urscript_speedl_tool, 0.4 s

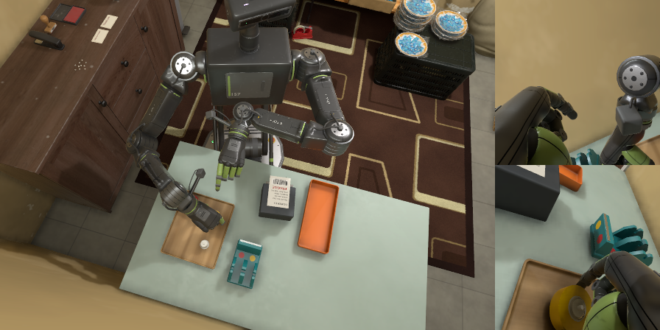R -87 1034 215, 5 100 8, 83 1 -56, 35, tips 14 11 124, 15 77 125, 7 45 62, -10 43 56, -22 42 50. L -55 858 297, -24 73 -64, 10 67 73, 49, tips 15 -3 124, 15 -90 125, 6 -44 74, -10 -41 66, -21 -39 60. Base. Camera 1065, 3 93 38, 100 -4 0

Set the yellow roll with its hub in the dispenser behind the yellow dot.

speedl(in_tool([-0.014, 0.001, -0.011, 0.00, 0.70, -0.01]), a=5) # right
rq_move(203) # right
set_thumb([0.000, 0.000, 0.000]) # right
set_index([0.000, 0.000, 0.000]) # right
set_middle([0.000, 0.000, 0.000]) # right
set_ring([0.000, 0.000, 0.000]) # right
set_little([0.000, 0.000, 0.000]) # right
speedl(in_tool([-0.003, 0.097, 0.178, 0.28, -0.38, 0.45]), a=5) # left
rq_move(127) # left
set_thumb([0.000, 0.000, 0.000]) # left
set_index([0.000, 0.000, 0.000]) # left
set_middle([0.000, 0.000, 0.000]) # left
set_ring([0.000, 0.000, 0.000]) # left
set_little([0.000, 0.000, 0.000]) # left
set_base([0.000, 0.000, 0.000])
